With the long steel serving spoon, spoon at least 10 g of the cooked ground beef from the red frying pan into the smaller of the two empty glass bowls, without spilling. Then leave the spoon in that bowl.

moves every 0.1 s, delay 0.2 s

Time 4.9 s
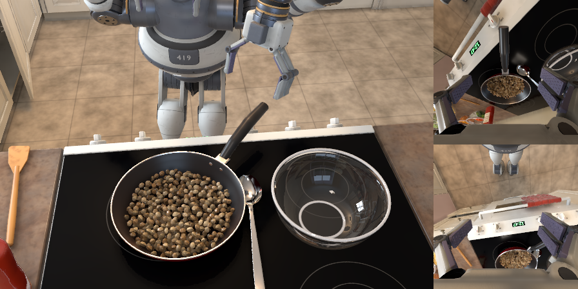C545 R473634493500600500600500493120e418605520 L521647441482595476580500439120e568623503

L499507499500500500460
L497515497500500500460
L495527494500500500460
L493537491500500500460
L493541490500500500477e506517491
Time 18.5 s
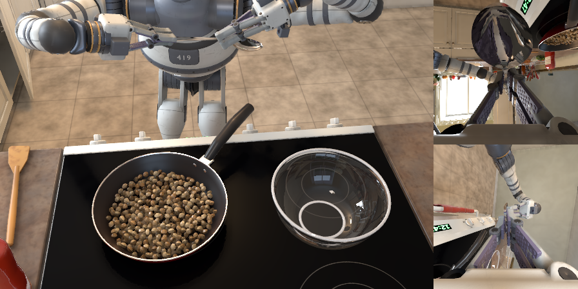C545 R474637468586529543526404513002e392648496 L506641478413544476525498403007e601651529

hold
hold
hold
hold
L503498501
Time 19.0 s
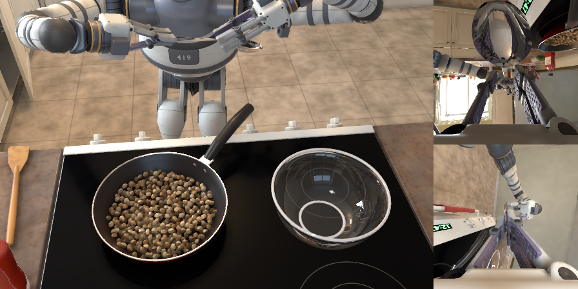C545 R474637468585530543527405514002e392647496 L506641478413544477525499403034e601650529

L509495503
R498499498500502500500 L519493503500499500500
R496497495501506502500 L528492502502497500500
R491495491503512504500 L530501495506491501522
R485493485504519507500 L527515484511484501500
R480491481505525510500 L521531471515477501500
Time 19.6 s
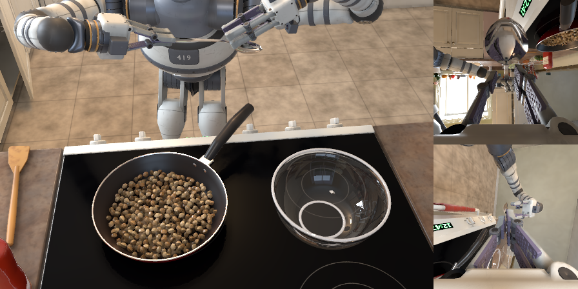C545 R473636467587531539529405511002e389646497 L514639479414544475528500404034e603654534

R478490478505528511500 L516541464517473501500
R478490477505529511500 L513545462517471501500
R477490477506529511500 L513545462518471501500
R477490477506529511500e493479519 L511539467515475501500
R477491478505529511500 L508529476511481501500
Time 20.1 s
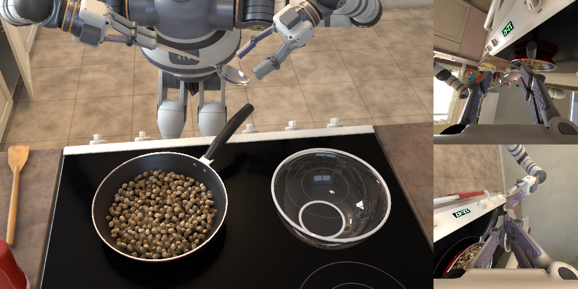C545 R463632457589545502545412487002e380635508 L524656464427551455563524426056e604658535

R477495478505529511500 L505517487506488500500
R476500478505529511500 L502507494
R477508478505529511500
R478514479505528511500
R481514483505523509500
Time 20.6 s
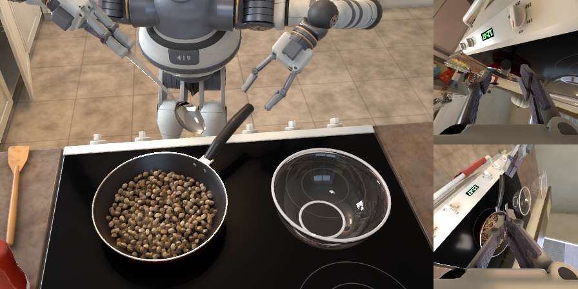C545 R452630446570563467546424455002e380625517 L527666456438557446578534447056e603658534

R486511488503517507500
R492507492502510504500
R497503497
R499501499
hold
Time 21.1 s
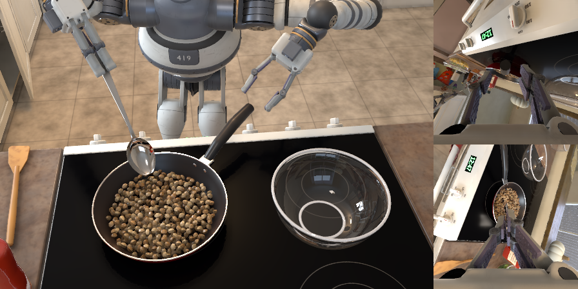C545 R444635439549573452538432437002e383620519 L527666456438558446578534447056e603658534

hold
L496504497501500500500
L491508493
L485514488e497497485
L482516485
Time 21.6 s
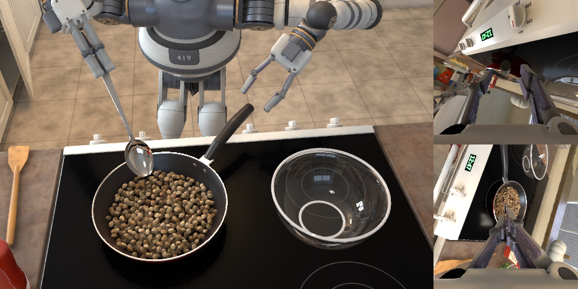C545 R444635439549573452538432437002e383620519 L524668454438558447578534447056e603657532

L484516487
R500501500 L488511490500500500460
R501505499e498504497 L493506495500500500460
R502511497e497506496 L497502498500500500460
R504520494e496508495
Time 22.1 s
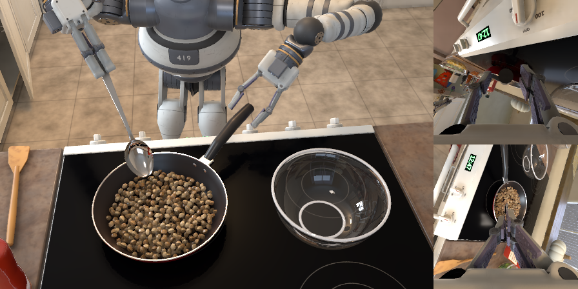C545 R444636439549573452539432437002e382621519 L518674449438558447578534447056e601656526

R505525492e496509495 L500500500500500500460
R506526490499500499500 L500500500500500500475
R506523489498500499500
R509517486497500498500
R511513482
